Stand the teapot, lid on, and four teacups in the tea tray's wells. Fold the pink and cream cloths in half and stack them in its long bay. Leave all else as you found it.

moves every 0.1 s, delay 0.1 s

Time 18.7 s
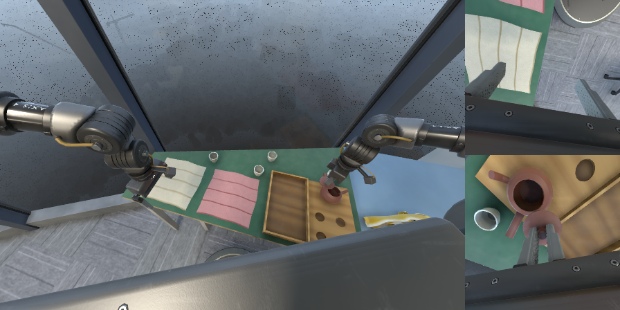C552 R607653333499600500432499426014e645555299 L435631311500600500471500404110e382535303

R522509490
R510507496
R503503499
hold
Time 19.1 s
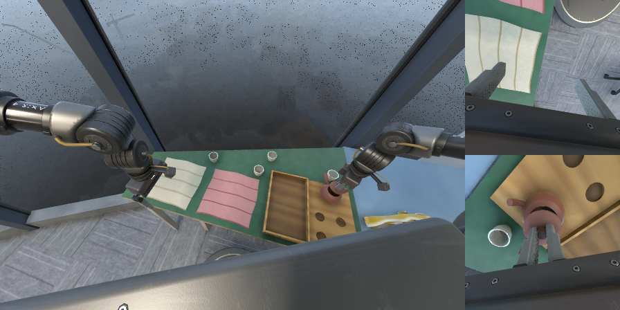C552 R616656329500600500432499426014e650556290 L435631311500600500471500404110e382535303

hold
R500499500
hold
hold
hold
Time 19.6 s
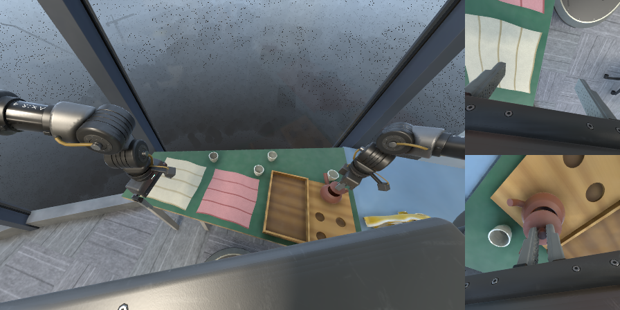C552 R616656329500600500432500426014e650556290 L435631311500600500471500404110e382535303

R499499500
hold
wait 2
R500507500
R500515499
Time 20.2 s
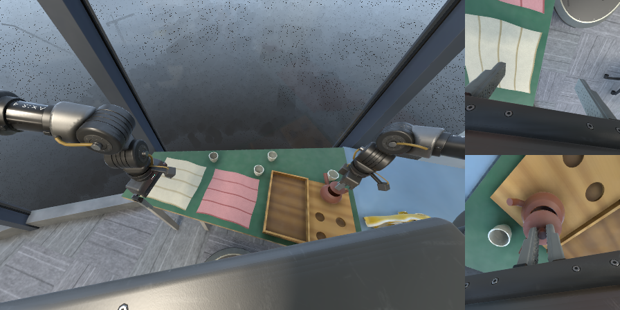C552 R616656329500600500432500426014e650556290 L435631311500600500471500404110e382535303

R500516499
R500513499
R500509500
R500506500500500500522
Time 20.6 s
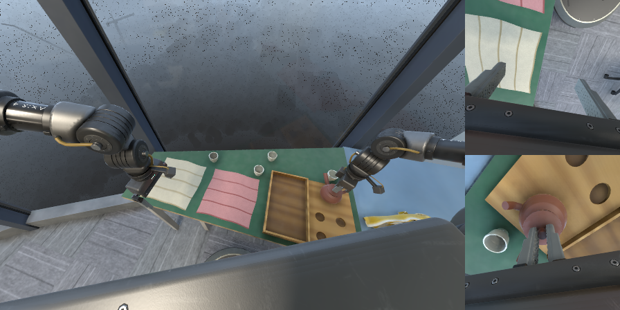C552 R616662329500600499432499426014e649558292 L435631311500600500471500404110e382535303

hold
hold
hold
hold
